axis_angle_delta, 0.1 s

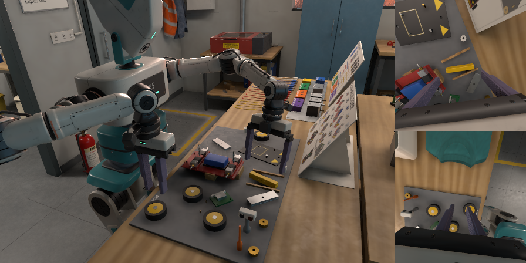R 340 -295 177, 0 0 -100, -100 0 0, 37. L 562 48 95, -5 -16 -99, 95 -31 0, 128. Base. Camera 732 -789 658, -41 79 -46, 90 43 -5

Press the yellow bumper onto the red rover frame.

right position: 0.0 0.0 0.0; rotation: -0.66 -0.73 -0.20 0.1
left position: 0.0 0.0 -2.8; rotation: 0.12 -0.77 -0.63 0.4; gripper: 12.8
base: 0.0 0.0 0.0
